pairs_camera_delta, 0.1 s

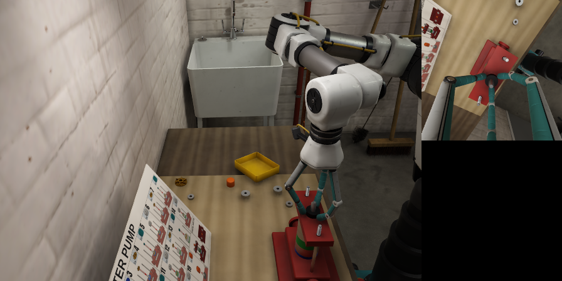R 238 161 778, 6 83 55, 100 -3 -6, 30, tips 0 -21 200, 19 11 199, -19 10 200. Camera 788, -5 -83 -56

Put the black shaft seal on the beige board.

position x=+0 y=+0 z=+0 grip=-4 thumb thumb_x=+0 thumb_y=-1 thumb_z=+0 index index_x=-5 index_y=-3 index_z=+1 middle middle_x=+1 middle_y=+0 middle_z=+0
